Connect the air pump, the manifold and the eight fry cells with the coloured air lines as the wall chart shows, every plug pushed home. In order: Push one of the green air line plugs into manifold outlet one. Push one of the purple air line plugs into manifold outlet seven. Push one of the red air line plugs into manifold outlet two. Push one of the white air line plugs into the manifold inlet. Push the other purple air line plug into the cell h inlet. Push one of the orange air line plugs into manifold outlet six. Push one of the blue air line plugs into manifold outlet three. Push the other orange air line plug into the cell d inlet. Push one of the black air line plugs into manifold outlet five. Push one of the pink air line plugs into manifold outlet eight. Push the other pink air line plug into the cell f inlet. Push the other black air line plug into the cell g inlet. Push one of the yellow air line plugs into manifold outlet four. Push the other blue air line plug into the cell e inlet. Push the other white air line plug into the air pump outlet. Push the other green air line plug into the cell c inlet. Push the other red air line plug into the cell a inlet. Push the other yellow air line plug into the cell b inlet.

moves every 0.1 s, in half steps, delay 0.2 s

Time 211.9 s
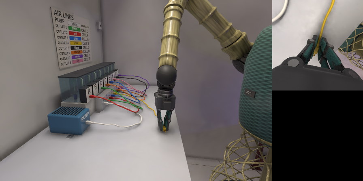C517 R534587407500600500600500506013e560434473

R456416531500540500500e543470552
R444424542500548500500
R436434548502554499500
R430440550502558499500
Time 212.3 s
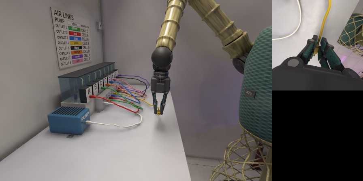C517 R527569412499600500598501482013e570427484

R425450554500560500500
R422460557500564500500
R419476559501566502500e500498497
R416488559501566502500
